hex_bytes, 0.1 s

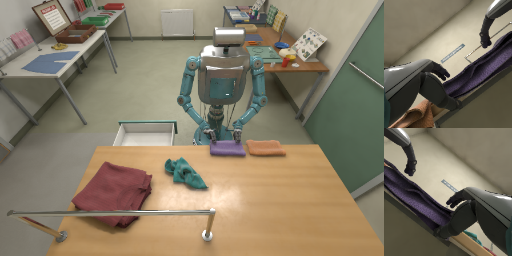R 149 989 800, 17 34 -92, 6 -94 -34, 72, tips 15 4 125, 21 91 126, 4 91 126. L 315 988 801, -16 34 -93, 6 94 34, 70, tips 15 -4 125, 21 -88 126, 4 -89 126. Base. Camera 1793, 0 72 70, 100 1 0

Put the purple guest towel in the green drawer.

80380C7F18008008005DB8008318018007EA8008007E38007FD7F17E88008008005B78007DB80080082B7FF800814800800800800
